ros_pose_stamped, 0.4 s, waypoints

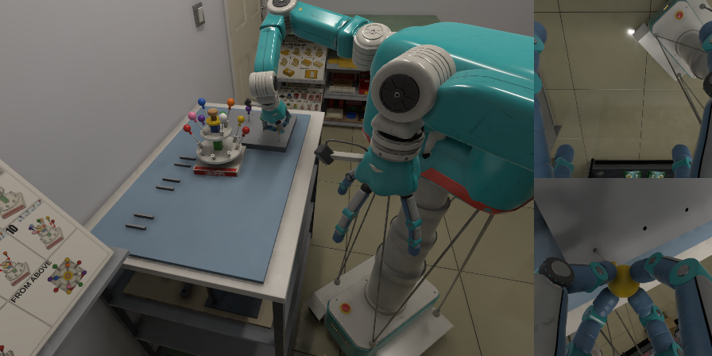R 247 -440 948, -39 -24 -89, -91 27 32, 17, tips 0 -16 121, 16 0 121, 0 15 121, -14 0 120. L 429 128 1124, 0 0 -100, 0 -100 0, 126, tips 0 73 123, 73 0 123, 0 -73 123, -73 0 123. Base. Camera 723 321 1473, -37 -67 -64, -86 51 -4
right_pose: {position: {x: 0.2467, y: -0.4397, z: 0.9479}, orientation: {x: 0.604, y: -0.762, z: -0.027, w: 0.233}}
right_gripper: {position: 0.0169}
right_thumb: {thumb_x: 0.0000, thumb_y: -0.0156, thumb_z: 0.1211}
right_index: {index_x: 0.0161, index_y: 0.0000, index_z: 0.1205}
right_middle: {middle_x: 0.0000, middle_y: 0.0146, middle_z: 0.1207}
right_ring: {ring_x: -0.0139, ring_y: 0.0000, ring_z: 0.1200}
left_pose: {position: {x: 0.4292, y: 0.1282, z: 1.1240}, orientation: {x: 1.000, y: 0.000, z: 0.000, w: 0.000}}
left_gripper: {position: 0.1261}
left_thumb: {thumb_x: 0.0000, thumb_y: 0.0727, thumb_z: 0.1231}
left_index: {index_x: 0.0728, index_y: 0.0000, index_z: 0.1231}
left_middle: {middle_x: 0.0000, middle_y: -0.0728, middle_z: 0.1231}
left_ring: {ring_x: -0.0728, ring_y: 0.0000, ring_z: 0.1231}
base: {forward: 0.0000, left: 0.0000, turn_left: 0.000}

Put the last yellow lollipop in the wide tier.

right_pose: {position: {x: 0.2453, y: -0.4399, z: 0.9710}, orientation: {x: 0.604, y: -0.762, z: -0.027, w: 0.233}}
right_gripper: {position: 0.0019}
right_thumb: {thumb_x: 0.0000, thumb_y: 0.0053, thumb_z: 0.1076}
right_index: {index_x: -0.0129, index_y: 0.0000, index_z: 0.1001}
right_middle: {middle_x: 0.0000, middle_y: -0.0148, middle_z: 0.0992}
right_ring: {ring_x: 0.0135, ring_y: 0.0000, ring_z: 0.1006}
left_pose: {position: {x: 0.4292, y: 0.1281, z: 1.1241}, orientation: {x: 1.000, y: 0.000, z: -0.001, w: 0.000}}
